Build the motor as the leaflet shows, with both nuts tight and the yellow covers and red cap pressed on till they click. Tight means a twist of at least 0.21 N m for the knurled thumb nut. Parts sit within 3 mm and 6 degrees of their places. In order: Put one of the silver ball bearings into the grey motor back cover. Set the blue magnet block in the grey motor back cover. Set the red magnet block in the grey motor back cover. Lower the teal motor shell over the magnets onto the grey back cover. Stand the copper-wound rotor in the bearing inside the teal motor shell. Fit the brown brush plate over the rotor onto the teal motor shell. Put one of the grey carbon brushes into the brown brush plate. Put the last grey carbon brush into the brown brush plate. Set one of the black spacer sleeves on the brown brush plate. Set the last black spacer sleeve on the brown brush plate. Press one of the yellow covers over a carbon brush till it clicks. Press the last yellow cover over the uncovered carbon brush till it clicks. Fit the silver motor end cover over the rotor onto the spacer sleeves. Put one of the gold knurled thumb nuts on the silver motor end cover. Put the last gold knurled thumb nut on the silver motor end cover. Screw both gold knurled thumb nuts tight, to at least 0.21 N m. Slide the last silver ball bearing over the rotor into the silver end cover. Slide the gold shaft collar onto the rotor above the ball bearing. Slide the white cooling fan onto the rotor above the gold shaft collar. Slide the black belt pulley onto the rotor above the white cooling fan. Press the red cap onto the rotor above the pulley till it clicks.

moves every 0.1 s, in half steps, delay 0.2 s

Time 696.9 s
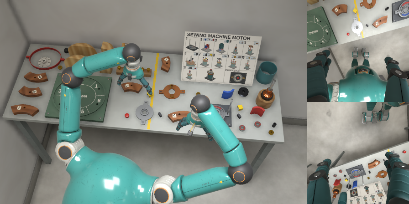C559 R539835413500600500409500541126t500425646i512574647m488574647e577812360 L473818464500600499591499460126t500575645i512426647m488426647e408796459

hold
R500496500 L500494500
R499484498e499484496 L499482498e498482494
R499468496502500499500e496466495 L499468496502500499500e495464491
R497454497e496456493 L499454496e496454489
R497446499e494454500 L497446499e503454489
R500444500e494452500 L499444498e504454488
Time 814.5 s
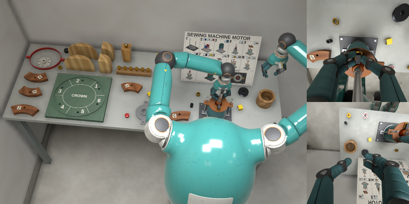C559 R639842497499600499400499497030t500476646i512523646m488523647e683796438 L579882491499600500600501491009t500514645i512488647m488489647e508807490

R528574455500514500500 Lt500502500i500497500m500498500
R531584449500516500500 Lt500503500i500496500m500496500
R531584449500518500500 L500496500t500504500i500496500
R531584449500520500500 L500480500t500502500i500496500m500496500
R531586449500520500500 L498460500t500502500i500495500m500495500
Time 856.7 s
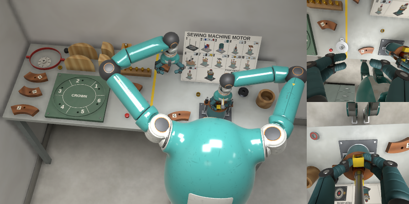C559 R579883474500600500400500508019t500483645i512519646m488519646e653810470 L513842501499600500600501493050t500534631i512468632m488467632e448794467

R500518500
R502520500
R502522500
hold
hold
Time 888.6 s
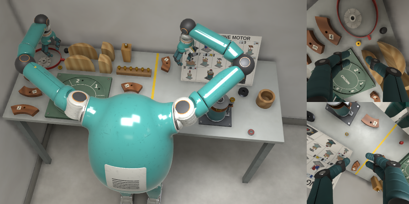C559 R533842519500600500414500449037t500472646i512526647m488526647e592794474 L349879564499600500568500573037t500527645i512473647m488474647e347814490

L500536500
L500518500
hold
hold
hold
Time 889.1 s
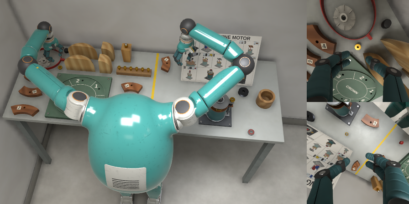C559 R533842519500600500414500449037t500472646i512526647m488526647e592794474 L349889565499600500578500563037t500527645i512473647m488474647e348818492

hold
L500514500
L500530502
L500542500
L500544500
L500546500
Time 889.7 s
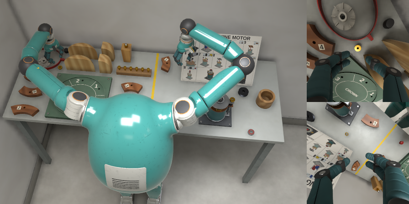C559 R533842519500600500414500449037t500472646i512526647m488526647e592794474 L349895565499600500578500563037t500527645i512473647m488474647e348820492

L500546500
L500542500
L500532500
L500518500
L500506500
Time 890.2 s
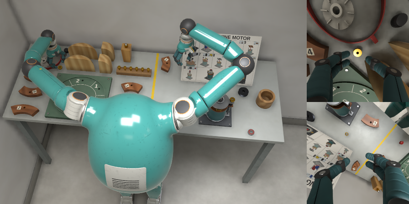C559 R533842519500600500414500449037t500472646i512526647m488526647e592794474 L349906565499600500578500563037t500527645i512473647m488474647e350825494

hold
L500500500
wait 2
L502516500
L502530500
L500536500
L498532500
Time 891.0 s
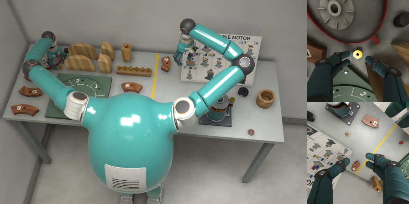C559 R533842519500600500414500449037t500472646i512526647m488526647e592794474 L349908565499600501578500563037t500527645i512473647m488474647e350827494

L500520500
L500506500
hold
hold
L500502500
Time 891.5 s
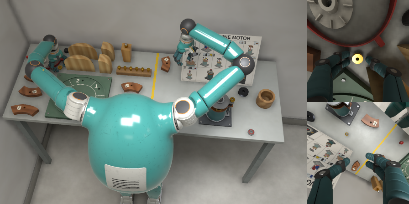C559 R534842519500600500414500449037t500472646i512526647m488526647e592794474 L349914565499600500578501563036t500527645i512474647m488474646e351830495

L500498500t500496500i500504500m500504500
Lt500495500i500505500
Lt500495500i500505500m500505500
Lt500495500i500505500m500505500
Lt500495500i500505500m500504500
Lt500495500i500505500m500505500
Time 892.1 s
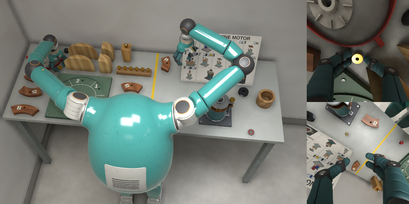C559 R533842519500600500414500449037t500472646i512526647m488526647e592794474 L349914565499600500578500563027t500522645i512478647m488478646e351830495

Lt500501500i500501500m500505500
Lt500501500
Lt500497499i500503499m500501500
Lt500492498i500505499m500501499
hold
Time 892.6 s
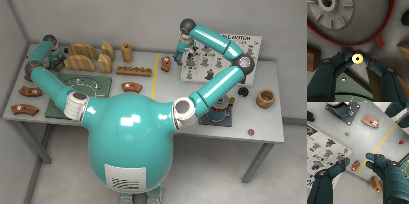C559 R533842519500600500414500449037t500472646i512526647m488526647e592794474 L349914565499600500578500563023t500521646i512481647m488483647e351830495

Lt500493498m500503499
Lt500493498i500506498m500504499
hold
Li500507498
hold
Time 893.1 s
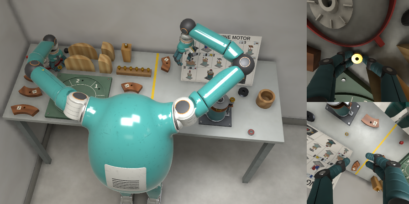C559 R533842519500600500414500449037t500472646i512526647m488526647e592794474 L349914565499600500578500563020t500518646i512481647m488482646e351830495

Rt500493502i500507502m500507502
Rt500478504i500522504m500522504
Rt500464502i500537502m500533502
Rt500461497i500538498m500539497
Rt500472496i500528496m500528496
Rt500486496
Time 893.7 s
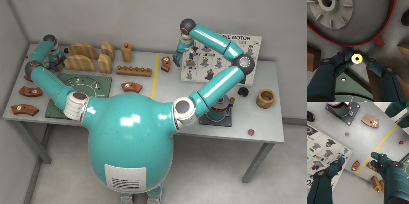C559 R533842519500600500414500449077t500452650i512546651m488545651e592794474 L349914565499600500578500563020t500518646i512481647m488482646e351830495

hold
Rm500502499
Rt500504500i500496500m500497500 L500498500
Rt500512500i500488500m500489500 L500488500
Rt500512500m500488500 L500474500
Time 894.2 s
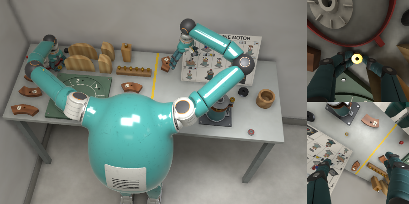C559 R533842519500600500414500449126t500425645i512574647m488573647e592794474 L349914565499600500578500563020t500518646i512481647m488482646e351830495

Rt500510499i500490499m500490499 L500450500m500505498
Rt500507499i500490499m500490499 L502428500t500493497
Rt500506500i500489500m500489500 L504408498500496500500i500507497
Rt500505500i500488500m500488500 L512400497500492500500t500492497
Rt500506500i500488498m500488497 L525400492500488500500i500508497e491446485
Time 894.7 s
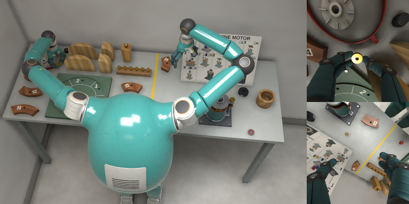C559 R533842519500600500414500449098t500441645i512556647m488556646e592794474 L349901565499600501577500563020t500518645i512481647m488483646e348822492

Rt500507500i500488494m500488493 L541404485500484500500t500491497
Rt500508500i500494497m500494496 L556414477500478498500
Rt500509498i500495494m500496495 L568424474498474498500
Rt500509495 L576436472498470500500
Ri500500499m500499500 L584444471500466500500
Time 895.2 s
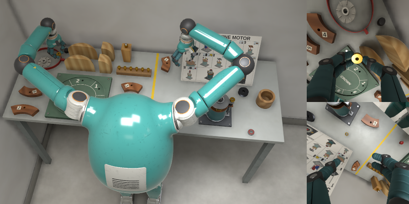C559 R533842519500600500414500449074t500450645i512540643m488540642e592795474 L358878562499600501568499573019t500518645i512481646m488483646e346811488

Rt500502502i500497499m500497499 L590454466500464500500
Rt500500501i500500499m500500499 L592460466498462498500
Rt500502498i500499500m500500499 L595466466498458498500
Rt500505497i500499500m500499500 L597472464500456498500e517482517
Rt500502496i500501500m500501500 L597476464500456498500
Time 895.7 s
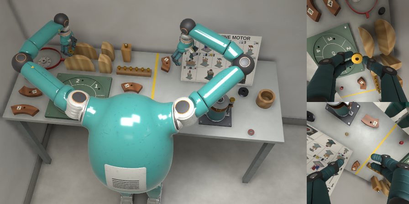C559 R533842519500600500414500449062t500458644i512537639m488537639e592795474 L381863553499600501542500591019t500518645i512481646m488483646e347805487

Rt500501499i500500499m500499500 L597478464500456498500
Rt500499498i500501500m500501500 L597484464498456500500
Rt500499498i500501500 L599484464500456500500
Ri500501500 L599486464500456498500
Rt500500499 L597488464500456498500e548486540
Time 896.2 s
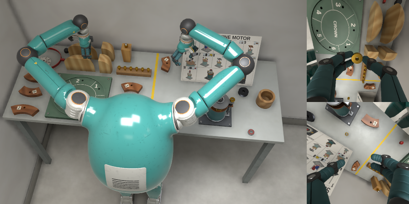C559 R533842519500600500414500449059t500461639i512537639m488537639e592794474 L411856542499600501499499600019t500518645i512481646m488483646e355801496

L599490464500458498500e556482542
L599492462498460500500
L599492464500460500500
L597494464500462498500
L590494466500468498500
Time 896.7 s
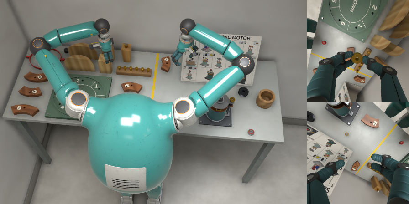C559 R533842519500600500414500449060t500461638i512538639m488538639e592794474 L438853532498600501461499592019t500518645i512481646m488483646e371798508

L578496471500474498500
L556498479500482500500
L537498487500490500500
L517500493
L504500498500498498500
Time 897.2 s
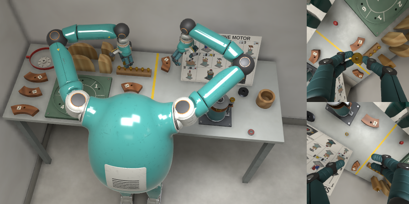C559 R534842519500600500414500449060t500461638i512538639m488538639e592794474 L458852525499600501440499580019t500518645i512481646m488483646e385795513

hold
hold
hold
B499498500
B498495500
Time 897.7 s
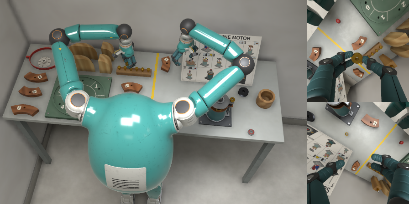C559 R533842519500600500414500449060t500461638i512538639m488538639e592794474 L460852524499600501438499579019t500518645i512481646m488483646e387795514

B498492500
B497489499
B495486499
B494483499
B493480500
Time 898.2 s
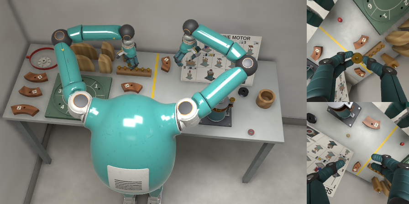C559 R537842518500600500414500449060t500461638i512538639m488538639e595794473 L464852523500600501439499579019t500518645i512481646m488483646e390795513

B492477499
B492474499
B491471499
B490470499
B489468499
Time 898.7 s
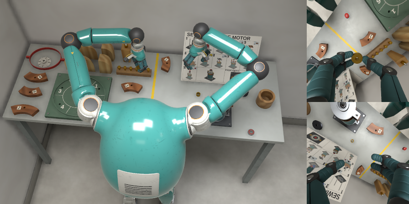C559 R549842512500600500414500449060t500461637i512538639m488538639e606794468 L476852518500600501439499579019t500518645i512481646m488483646e401795508

B489466499
B488464499
B488463498
B488463498
L500500500 B487462498
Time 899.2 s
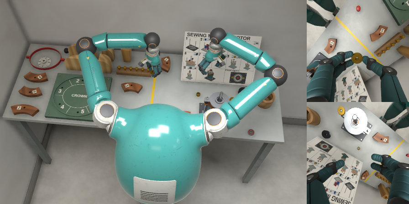C559 R570842503500600500413500450060t500461638i512538639m488538639e628794458 L496852509499600501439499579019t500518645i512481646m488483646e423795499

B487461499
B487461499
B487461499
B487462498
B487463498
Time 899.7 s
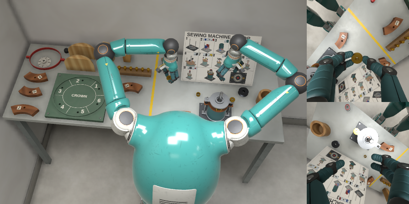C559 R591842494500600500413500450060t500461637i512538639m488538639e648794448 L517852500499600501440499580019t500518645i512481646m488483646e444795490

B488463499
B488464499
B489465499
B489468499
B490470499
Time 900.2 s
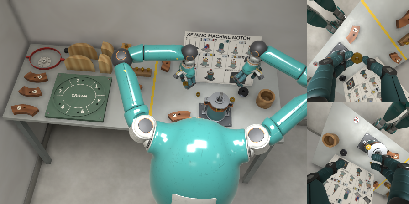C559 R609842485500600500413500451060t500461638i512538639m488538639e664794440 L535852492499600501440499580019t500518645i512481646m488483646e460795484

B491472498
B492474499
B492476499
B493479499
B494483499
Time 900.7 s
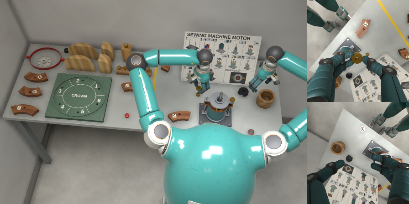C559 R626842478500600500413500451060t500461637i512538639m488538639e682794431 L552852485499600501440499580019t500518645i512481646m488483646e479795476

B495486500
B496488500
B497491500
B498495500
hold
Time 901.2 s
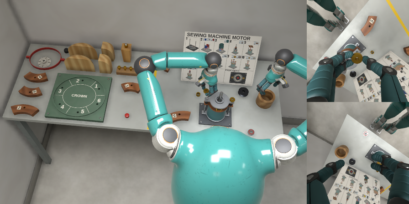C559 R633842474500600500413500451060t500461638i512538639m488538639e690794428 L559852481499600501441499580019t500518645i512481646m488483646e486795473

hold
hold
hold
hold
hold
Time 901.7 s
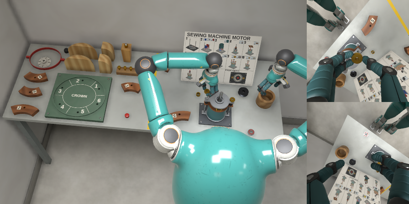C559 R633842474500600500413500451060t500461638i512538639m488538639e690794427 L559852481499600501441499580019t500518645i512481646m488483646e486795472

hold
L507514511
L514532521500498500500
L517550522
L514560519
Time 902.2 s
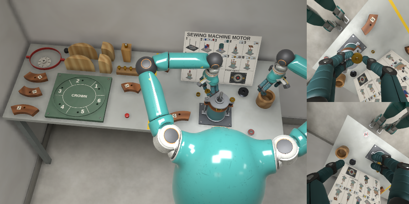C559 R633842474500600500413500451060t500461637i512538639m488538639e690794427 L561854482499600501440499580019t500518645i512481646m488483646e487796473

L507554511
L502538504
L500518500
hold
hold
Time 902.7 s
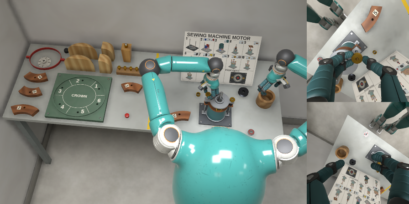C559 R633842474500600500413500451060t500461638i512538639m488538639e690794427 L563867486499600501440499580019t500518645i512481646m488483646e490804476

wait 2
L500500498500498500500
L500504496498498498500
L500508496
L500508498t500492497i500508498m500506498
L500508500
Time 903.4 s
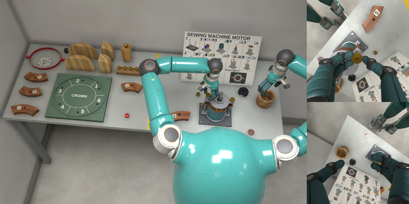C559 R633842474500600500413500451060t500461637i512538639m488538639e690794427 L563868485500600500439500579019t500518645i512481646m488483646e490804476

L500510500
L500510500
L500510500
L500510500
L500512500
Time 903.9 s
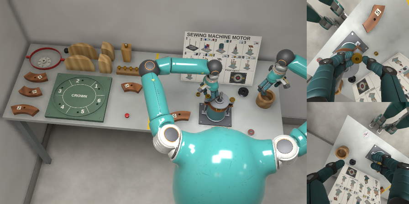C559 R633842474500600500413500451060t500461638i512538639m488538639e690794427 L563870485500600500439500579019t500518645i512481647m488483646e490805476

L500500500
hold
hold
hold
hold
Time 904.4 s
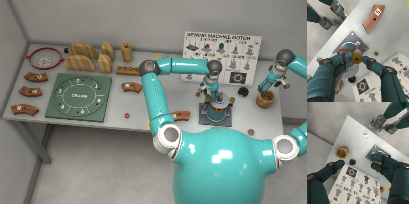C559 R633842474500600500413500451060t500461638i512538639m488538639e690795427 L563871485500600500439500579019t500518645i512481647m488483646e490806476

hold
L500490500
L500482500
hold
L498500500
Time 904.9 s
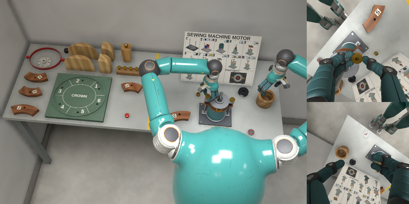C559 R633842474500600500413500451060t500461637i512538639m488538639e690794427 L563869485500600500439500579019t500518645i512481647m488483646e490805476

hold
L500502500
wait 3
L500502500
L500506500
L498510500
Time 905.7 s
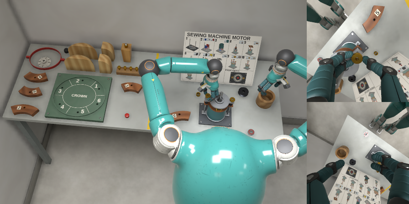C559 R633842474500600500413500451060t500461638i512538639m488538639e690794427 L563869485500600500439500579019t500518645i512481647m488483646e490805476

L498510500
L500510500
L500510498
L500512498
L500512498
